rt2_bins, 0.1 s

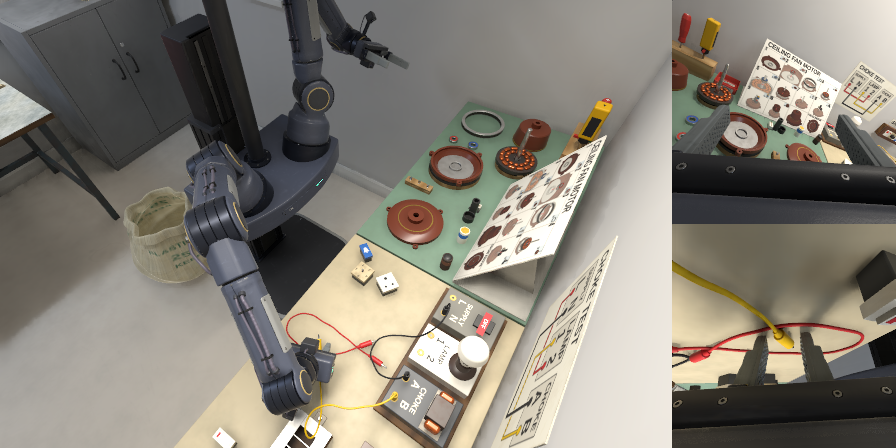R 504 -360 18, -24 59 -77, -93 -37 0, 33. L 237 386 283, 99 -13 -7, -9 -90 43, 110. Base. Camera 750 -560 876, -39 47 -79, 80 60 -4

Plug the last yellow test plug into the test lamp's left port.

0 128 128 128 128 128 128 179 128 128 128 128 128 128 0 128 128 128
